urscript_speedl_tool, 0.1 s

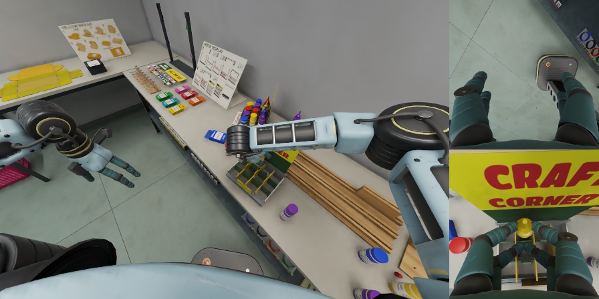R 133 473 349, 43 81 39, 68 -1 -73, 16, tips 19 -15 130, 19 17 131, -19 5 127, -19 -6 128. L -345 417 225, 0 100 0, 99 0 -15, 112, tips 19 66 131, 19 -66 131, -19 -66 131, -19 66 131. Base. Camera 597, 0 78 62, 100 0 0

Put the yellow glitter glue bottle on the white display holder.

speedl(in_tool([-0.012, 0.003, 0.029, 0.00, 0.00, 0.00]), a=5) # right
rq_move(252) # right
set_thumb([0.000, 0.000, 0.000]) # right
set_index([0.000, 0.000, 0.000]) # right
set_middle([0.000, 0.000, 0.000]) # right
set_ring([0.000, 0.000, 0.000]) # right
speedl(in_tool([0.000, 0.000, 0.000, 0.00, 0.00, 0.00]), a=5) # left
rq_move(0) # left
set_thumb([0.000, 0.000, 0.000]) # left
set_index([0.000, 0.000, 0.000]) # left
set_middle([0.000, 0.000, 0.000]) # left
set_ring([0.000, 0.000, 0.000]) # left
set_base([0.000, 0.000, 0.00])
